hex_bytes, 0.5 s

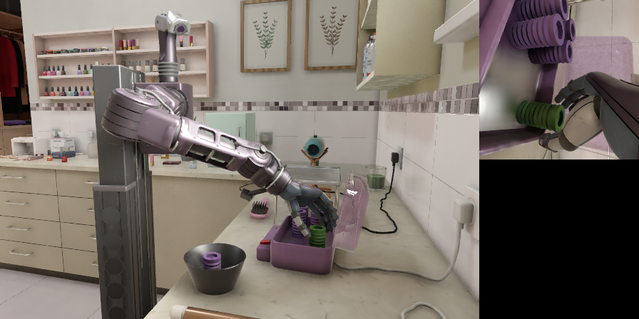R 164 254 678, 36 79 -50, 81 0 59, 48, tips 12 9 104, 18 69 105, 3 69 105, -10 70 102, -24 71 91. Camera 339, 0 15 99, 100 0 0

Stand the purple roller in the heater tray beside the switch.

73E65D5348D07AE8EC6F87FD8138008007F38008008008008008008007FE7EB7F9
